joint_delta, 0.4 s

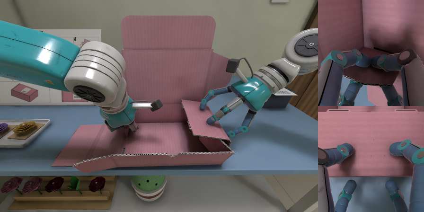R joints 48 54 -59 100 100 -53 82, 439 -143 77, -1 67 -74, 72 -51 -47, 65, tips 0 -39 123, 40 0 123, 0 40 123, -40 0 123. L joints 69 33 -88 106 -145 78 -36, 474 95 41, 54 3 -84, -57 -72 -39, 4, tips 0 9 116, 10 0 117, 0 -8 116, -7 0 116. Torso joints 452. Base. Head 0 32. Camera 165 0 287, 85 0 -53, 0 -100 0

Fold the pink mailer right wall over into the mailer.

R455509528507556504440501t500500500i491500500m500500500r500500500 L493496495491496491499496t500491494i482500487m500516488r516500488 B500500500
